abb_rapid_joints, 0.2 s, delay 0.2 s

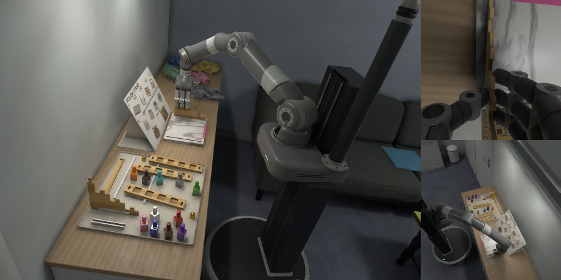R joints 60 62 5 59 -22 75 -157, 452 -571 882, 1 11 -99, 17 98 11, 0, tips 0 -13 175, 30 10 178, 0 10 178, -30 10 178. Torso joints 797. Base. Camera 558 920 1687, -16 -81 -57, -99 10 13
MoveAbsJ [59.7,62.3,5.5,59.2,-22.2,75.1,-157.3], vmax, fine, tool0;
g_MoveTo 0.0;
Set_thumb [0.0,-12.7,175.2];
Set_index [30.3,10.4,178.0];
Set_middle [0.0,10.4,177.9];
Set_ring [-30.3,10.4,177.8];
Set_torso [797.0];
Set_base [0.0,0.0,0.0];

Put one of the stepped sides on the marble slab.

MoveAbsJ [60.1,62.6,5.7,59.9,-21.7,73.6,-157.1], vmax, fine, tool0;
Set_thumb [0.0,9.8,163.2];
Set_index [30.3,-3.3,172.1];
Set_middle [0.0,-3.1,172.0];
Set_ring [-30.3,-1.7,172.5];
Set_base [0.2,0.0,0.0];
